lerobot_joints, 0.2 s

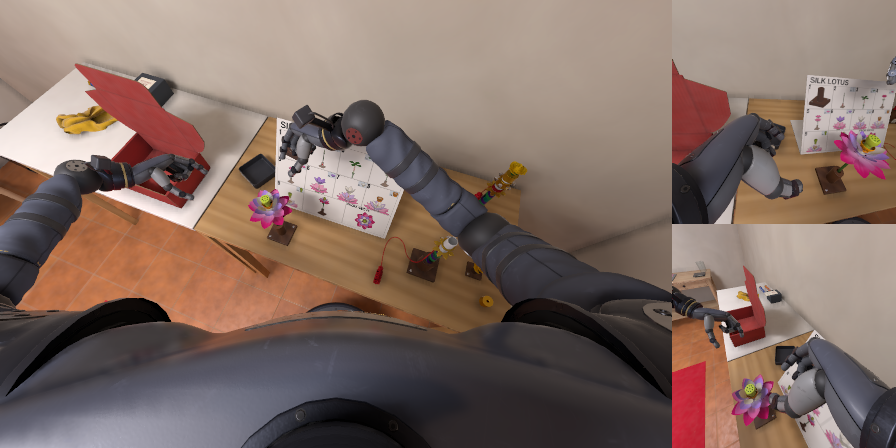R joints 37 13 -49 104 44 -68 46, 473 112 340, -27 52 -81, 90 43 -2, 24, tips 15 19 124, 15 74 126, 7 44 74, -10 40 66, -21 39 59. L joints 11 59 -19 73 120 -58 -27, 487 382 236, -15 -69 -71, -98 22 0, 46, tips 15 -5 124, 15 -88 125, 6 -44 74, -10 -40 66, -21 -39 59. Torso joints 918. Base. Head 0 66. Camera 110 0 806, 41 0 -91, 0 -100 0
{"right_j1.pos": 37.5, "right_j2.pos": 12.6, "right_j3.pos": -49.0, "right_j4.pos": 103.7, "right_j5.pos": 44.0, "right_j6.pos": -67.9, "right_j7.pos": 45.9, "right_grip.pos": 25, "right_thumb_x.pos": 15.1, "right_thumb_y.pos": 19.4, "right_thumb_z.pos": 124.5, "right_index_x.pos": 15.1, "right_index_y.pos": 74.1, "right_index_z.pos": 125.6, "right_middle_x.pos": 6.6, "right_middle_y.pos": 43.5, "right_middle_z.pos": 74.2, "right_ring_x.pos": -9.6, "right_ring_y.pos": 39.9, "right_ring_z.pos": 66.2, "right_little_x.pos": -21.0, "right_little_y.pos": 39.0, "right_little_z.pos": 59.4, "left_j1.pos": 10.6, "left_j2.pos": 58.9, "left_j3.pos": -19.1, "left_j4.pos": 73.1, "left_j5.pos": 120.1, "left_j6.pos": -58.0, "left_j7.pos": -26.9, "left_grip.pos": 48, "left_thumb_x.pos": 14.6, "left_thumb_y.pos": -4.9, "left_thumb_z.pos": 124.3, "left_index_x.pos": 15.0, "left_index_y.pos": -88.4, "left_index_z.pos": 125.5, "left_middle_x.pos": 6.3, "left_middle_y.pos": -43.7, "left_middle_z.pos": 74.0, "left_ring_x.pos": -9.7, "left_ring_y.pos": -40.1, "left_ring_z.pos": 66.1, "left_little_x.pos": -21.0, "left_little_y.pos": -39.4, "left_little_z.pos": 59.3, "t1.pos": 917.8, "forward.pos": 0.0, "left.pos": 0.0, "turn_left.pos": 0.0, "pan.pos": 0.1, "tilt.pos": 65.9}

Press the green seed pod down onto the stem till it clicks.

{"done": true}
